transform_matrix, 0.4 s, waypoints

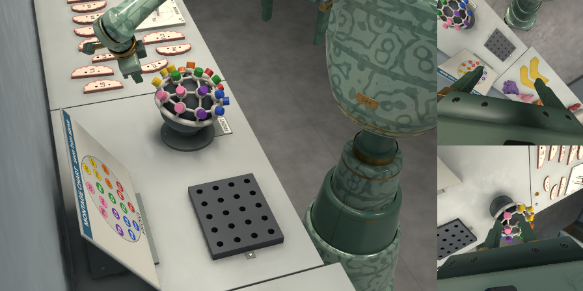R 440 -509 1108, -41 -21 -89, -46 -79 40, 37. L 405 -74 1413, 0 0 -100, 0 100 0, 110. Base. Camera 1180 427 1959, -55 -48 -69, -67 74 2
right matrix: 0.785 -0.463 -0.412 0.440 -0.576 -0.791 -0.208 -0.509 -0.229 0.400 -0.887 1.108; gripper: 0.037
left matrix: -1.000 0.000 -0.001 0.405 0.000 1.000 0.000 -0.074 0.001 0.000 -1.000 1.413; gripper: 0.110
base: 0.000 0.000 0.000

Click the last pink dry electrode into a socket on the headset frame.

done
